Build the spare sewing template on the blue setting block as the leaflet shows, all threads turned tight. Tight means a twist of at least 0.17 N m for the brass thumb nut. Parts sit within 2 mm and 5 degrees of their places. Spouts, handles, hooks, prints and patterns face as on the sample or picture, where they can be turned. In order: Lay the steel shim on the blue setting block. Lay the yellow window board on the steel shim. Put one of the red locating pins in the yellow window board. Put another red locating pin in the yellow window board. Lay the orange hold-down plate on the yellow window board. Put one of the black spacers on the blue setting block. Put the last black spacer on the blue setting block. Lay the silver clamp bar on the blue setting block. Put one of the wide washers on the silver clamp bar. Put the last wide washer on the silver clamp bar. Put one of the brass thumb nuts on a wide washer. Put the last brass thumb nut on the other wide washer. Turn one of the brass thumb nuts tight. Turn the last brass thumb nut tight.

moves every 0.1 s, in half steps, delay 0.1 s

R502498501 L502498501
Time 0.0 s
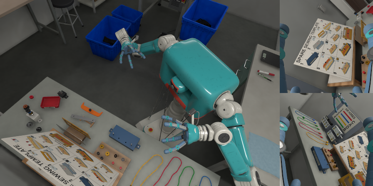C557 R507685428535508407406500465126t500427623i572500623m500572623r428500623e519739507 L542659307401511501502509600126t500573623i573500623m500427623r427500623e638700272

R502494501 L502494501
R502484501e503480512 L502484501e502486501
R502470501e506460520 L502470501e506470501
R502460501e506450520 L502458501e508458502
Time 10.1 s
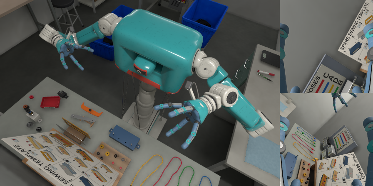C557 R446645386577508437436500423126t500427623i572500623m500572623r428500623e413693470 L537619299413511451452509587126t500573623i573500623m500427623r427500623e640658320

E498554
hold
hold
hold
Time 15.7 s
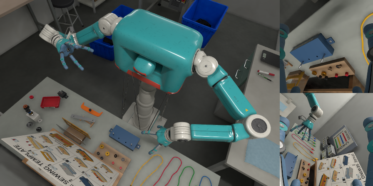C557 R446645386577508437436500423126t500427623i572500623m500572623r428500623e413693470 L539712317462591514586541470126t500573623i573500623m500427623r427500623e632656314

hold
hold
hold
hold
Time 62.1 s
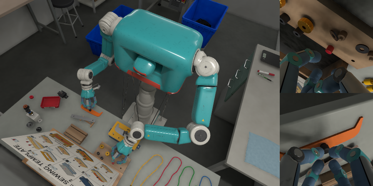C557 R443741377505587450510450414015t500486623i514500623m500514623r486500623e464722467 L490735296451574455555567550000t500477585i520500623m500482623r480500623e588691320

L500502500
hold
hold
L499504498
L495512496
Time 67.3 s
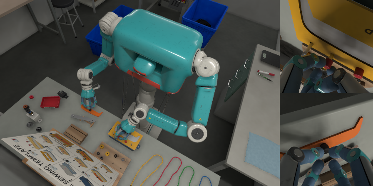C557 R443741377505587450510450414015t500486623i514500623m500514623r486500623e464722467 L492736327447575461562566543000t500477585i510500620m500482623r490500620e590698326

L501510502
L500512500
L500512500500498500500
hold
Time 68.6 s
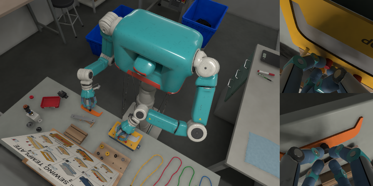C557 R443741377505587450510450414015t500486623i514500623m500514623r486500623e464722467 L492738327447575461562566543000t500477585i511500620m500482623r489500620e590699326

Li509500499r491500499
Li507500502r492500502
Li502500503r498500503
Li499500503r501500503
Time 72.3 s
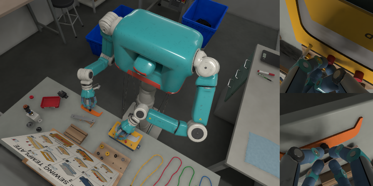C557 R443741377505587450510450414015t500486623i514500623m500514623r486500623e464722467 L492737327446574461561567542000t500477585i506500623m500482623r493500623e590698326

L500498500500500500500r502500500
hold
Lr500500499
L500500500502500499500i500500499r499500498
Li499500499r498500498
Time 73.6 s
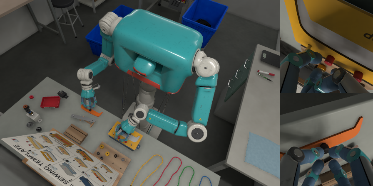C557 R443741377505587450510450414015t500486623i514500623m500514623r486500623e464722467 L492737327446575461562566543000t500477585i520500622m500482623r481500623e590698326

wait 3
Rt500513497i506500500m500504500r494500500
Rt500526484
Rt500528475
Rt500525471
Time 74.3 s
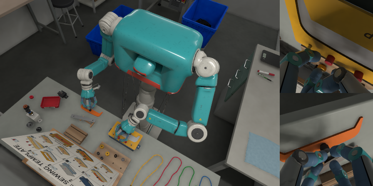C557 R443741377505587450510450414000t500504614i518500623m500517623r482500623e464722467 L492737327446575461562566543000t500477585i520500623m500482623r480500623e590698326

Rt500514479
Rt500507488
Rt500502492
hold
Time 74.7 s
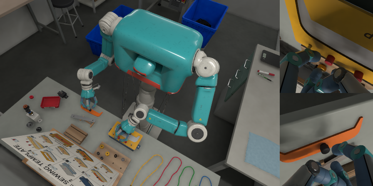C557 R443741377505587450510450414000t500523588i520500623m500518623r480500623e464722467 L492737327446575461562566543000t500477585i520500623m500482623r480500623e590698326

hold
R500504497t500500499
R500512493
R500514493500498500500
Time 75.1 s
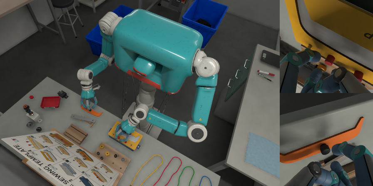C557 R443743376505587450510450414000t500524585i520500623m500518623r480500623e464722466 L492737327446575461562566543000t500477585i520500623m500482623r480500623e590698326

R500514493
R500512493
R501510494
R502504496
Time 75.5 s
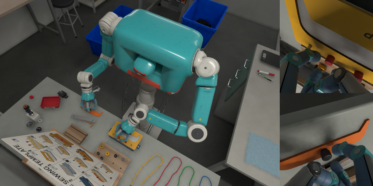C557 R443746375505587450510450414000t500524585i520500623m500518623r480500623e464722466 L492737327446575461562566543000t500477585i520500623m500482623r480500623e590698326

hold
R500498500
hold
Ri492500500r508500500
Ri484500493r515500494
Ri483500491r517500492
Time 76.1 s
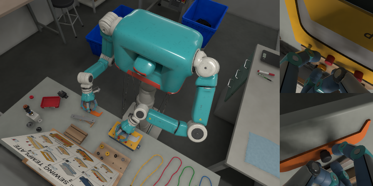C557 R443746374505587450510450414000t500524585i517500624m500518623r483500623e464722466 L492737327446575461562566543000t500477585i520500623m500482623r480500623e590698326

Ri483500490r517500490
Ri483500489r517500489
hold
hold
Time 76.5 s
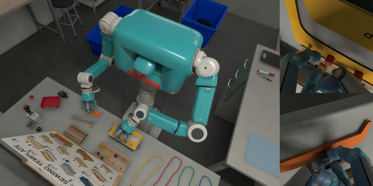C557 R443746374505587450510450414000t500523585i511500620m500518623r488500621e464722466 L492737327446575461562566543000t500477585i520500623m500482623r480500623e590698326

hold
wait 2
Re486498505
Re462492515
Re441484521
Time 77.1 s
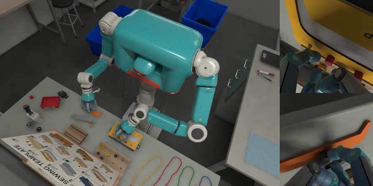C557 R443746374505587450510450414000t500523585i511500620m500518623r489500621e460721467 L492737327446575461562566543000t500477585i520500623m500482623r480500623e590698326

R500496500e435480520
Re436478517
Re435474515
R501494502e441474511 L503494500
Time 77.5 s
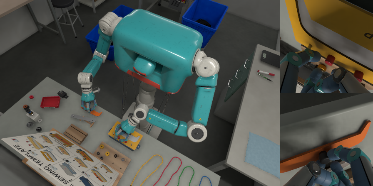C557 R443746374505587450510450414000t500524585i511500620m500518623r489500621e446717471 L492737327446575461562566543000t500477585i520500623m500482623r480500623e590698326

R502484503e465484506 L507488503
R510470503 L514480502502502499500
R526456496 L526474498501510494500
R545452484 L539474489501518492500
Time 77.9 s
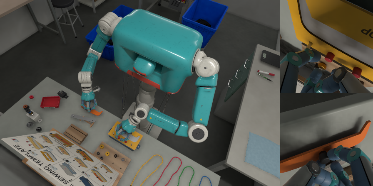C557 R444742375505587450510450414000t500524585i511500620m500518623r489500621e442715470 L494734327446576463563565542000t500477585i520500623m500482623r480500623e592696323

R566464462500502500500 L546478481502522489500
R582478446 L549480479502526489500
R589482438500502500500 L551480478502528489500
R589482438 L551480475505528489500
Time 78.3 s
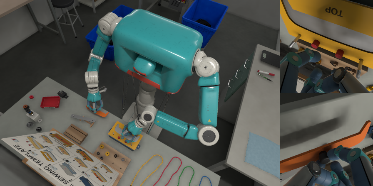C557 R459736366504587450509450414000t500524585i511500620m500518623r489500621e448719455 L504730324447580473574559531000t500477585i520500623m500482623r480500623e603686316

R590484440500502500500 L551482475505528489500
R590484440 L551482475503530490500
R590484440499502498500 L552482477503530490500
R589484438 L552482477504530492500
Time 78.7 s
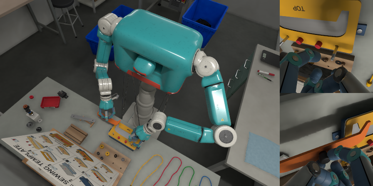C557 R478733352503587450508450414000t500524585i511500620m500518623r489500620e458720438 L515726319449585486584553515000t500477585i520500623m500482623r480500623e615673312

R590484440500502500500 L552482477503530493500
R584488442 L551482475503530493500
R573502447 L551482478504530495500
R554516456499502498500 L543484481504526495500e530450500
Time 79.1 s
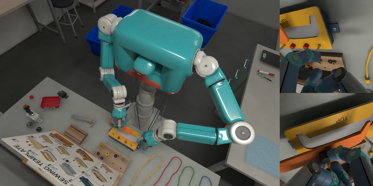C557 R497731339503586450507450414000t500523585i511500620m500518623r489500620e469717423 L527723314452588499588548497000t500477585i520500623m500482623r480500623e624660311

R528522474e510492483 L534488485502520496500
R507522490 L522490489502514499500
hold
L503496500
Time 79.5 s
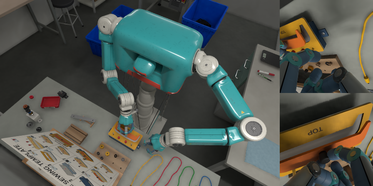C557 R502736334503586450506450414000t500524585i511500620m500518623r489500620e471716421 L533721311454588507587547487000t500477585i520500623m500482623r480500623e627655312

R498498501
hold
hold
R502500499
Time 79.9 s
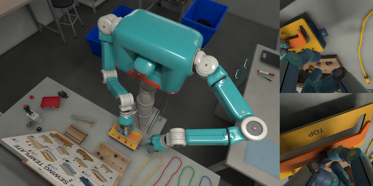C557 R502736334503586450506449414000t500524585i511500620m500518623r489500620e471716421 L533721311454588507587547486000t500477585i520500623m500482623r480500623e627655312

R502504499500498503500
R502504499
R502504499501498502500
R502506499
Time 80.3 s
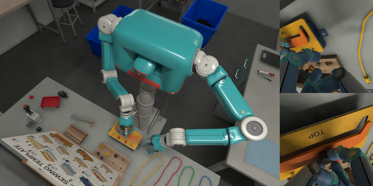C557 R502737333502587450508450414000t500524585i511500620m500518623r489500620e470716421 L533721311454588507587547487000t500477585i520500623m500482623r480500623e627655312

R500506500
R500504503
hold
hold
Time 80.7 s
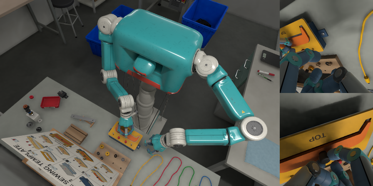C557 R502739333502587450508450414000t500524585i511500620m500518623r489500620e470716421 L533721311454588507587547487000t500477585i520500623m500482623r480500623e627655312

R500498500
hold
R500494500
R501490502
R501494502
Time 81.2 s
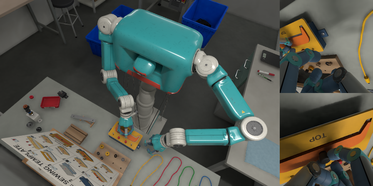C557 R502738333502587450508450414000t500523585i511500620m500518623r489500620e470716421 L533721311454588507587547487000t500477585i520500623m500482623r480500623e627655312

R500502500
hold
hold
hold
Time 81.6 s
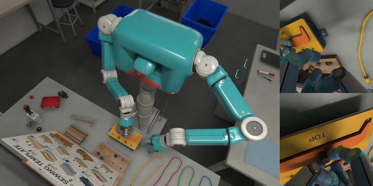C557 R502739333502587450508450414000t500524585i511500620m500518623r489500620e470716421 L533721311454588507587547487000t500477585i520500623m500482623r480500623e627655312

R501496502
R501494502
R501490502
hold
hold
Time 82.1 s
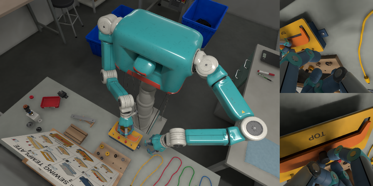C557 R502738333502587450508450414000t500523585i511500620m500518623r489500620e470716421 L533721311454588507587547487000t500477585i520500623m500482623r480500623e627655312

R500500500
R500504500
R501504502
hold
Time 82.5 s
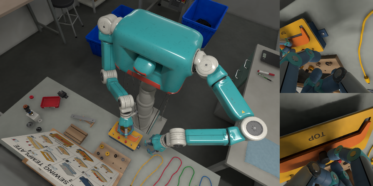C557 R502739333502587450508450414000t500524585i511500620m500518623r489500620e470716421 L533721311454588507587547487000t500477585i520500623m500482623r480500623e627655312

hold
hold
Ri498500496r501500497
Ri508500499r492500499
Ri509500499r491500499
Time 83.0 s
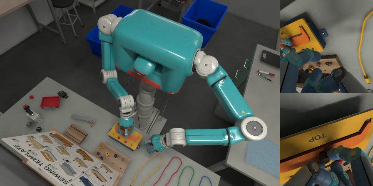C557 R502739333502587450508450414000t500523585i513500619m500518623r486500620e470716421 L533721311454588507587547487000t500477585i520500623m500482623r480500623e627655312

Ri509500498r491500498
Ri509500501r493500501
Ri503500503r498500503
Ri498500503r502500503
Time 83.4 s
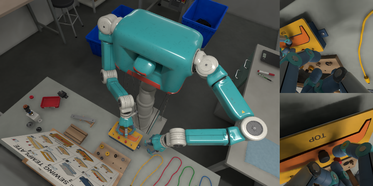C557 R502739333502587450508450414000t500524585i523500620m500518623r477500620e470716421 L533721311454588507587547487000t500477585i520500623m500482623r480500623e627655312

Ri497500503r503500503
Ri498500502r502500502
hold
hold
hold
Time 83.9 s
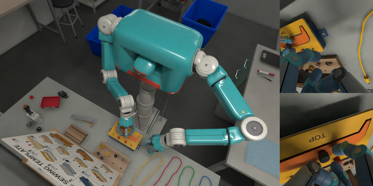C557 R502739333502587450508450414000t500524585i520500623m500518623r480500623e470716421 L533721311454588507587547487000t500477585i520500623m500482623r480500623e627655312

R502488506
R499476508
R484462505500498500500
R465456496497498500500
R439468477494496499500
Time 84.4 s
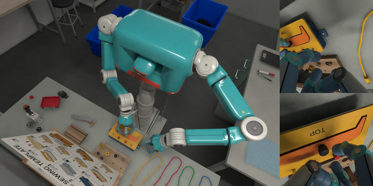C557 R499733334503586450508450414000t500524585i520500623m500518623r480500623e468716420 L533721311454588507587547487000t500477585i520500623m500482623r480500623e627655312

R419484457494494499500
R410490447494494499500
R410492447494494499500
R411496449494494499500
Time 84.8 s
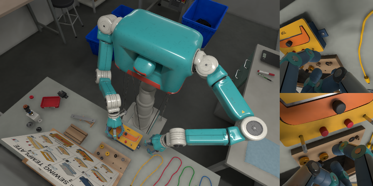C557 R482730325505584447511447416000t500524585i520500623m500518623r480500623e458712416 L533721311454588507587547487000t500477585i520500623m500482623r480500623e627655312

R415500448493494500500
R432518451493494500500
R455536456493496497500
R479536471496498498500
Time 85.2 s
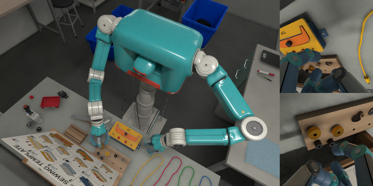C557 R466733313508582444515443419000t500523585i520500623m500518623r480500623e451708412 L533721311454588507587547487000t500477585i520500623m500482623r480500623e627655312

R494526485497498500500
R501512494
hold
hold
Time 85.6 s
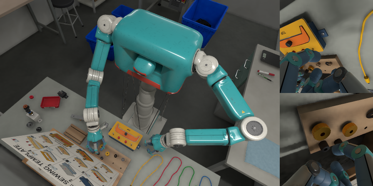C557 R464738310510581442515441420000t500524585i520500623m500518623r480500623e451707411 L533721311454588507587547487000t500477585i520500623m500482623r480500623e627655312

hold
hold
R502498503
hold
hold
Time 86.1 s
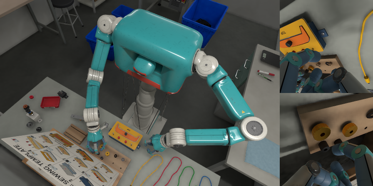C557 R464738310510581442515441420000t500524585i520500623m500518623r480500623e451708412 L533721311454588507587547487000t500477585i520500623m500482623r480500623e627655312

hold
hold
R502504496
R501510492500498500500
R500514490
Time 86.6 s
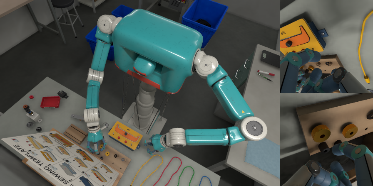C557 R464739309510581442516442420000t500523585i520500623m500518623r480500623e451707411 L533721311454588507587547487000t500477585i520500623m500482623r480500623e627655312

R500514490
R501512492
R501510494
hold
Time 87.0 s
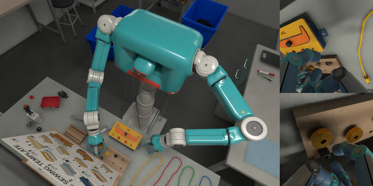C557 R464743307510581442516442420000t500524585i520500623m500518623r480500623e452707409 L533721311454588507587547487000t500477585i520500623m500482623r480500623e627655312

hold
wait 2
R503498500
hold
hold
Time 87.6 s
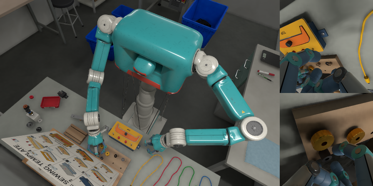C557 R465743307510581442516442420000t500524585i520500623m500518623r480500623e452707409 L533721311454588507587547487000t500477585i520500623m500482623r480500623e627655312

hold
Ri491500500r508500500
Ri489500498r512500497
Ri488500497r513500497
Ri487500495r514500495
